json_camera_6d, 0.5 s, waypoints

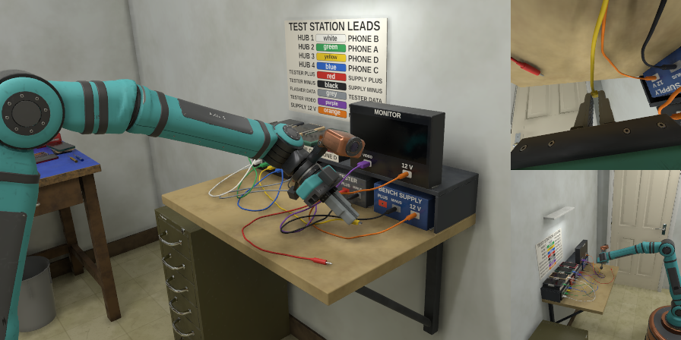R 209 102 1066, 67 71 -22, 57 -31 76, 11. Camera 535, -7 -94 -33
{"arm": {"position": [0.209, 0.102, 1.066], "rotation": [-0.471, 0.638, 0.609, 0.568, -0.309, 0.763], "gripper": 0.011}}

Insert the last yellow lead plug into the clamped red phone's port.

{"arm": {"position": [0.147, 0.022, 1.053], "rotation": [-0.586, 0.763, 0.271, 0.010, -0.327, 0.945], "gripper": 0.000}}
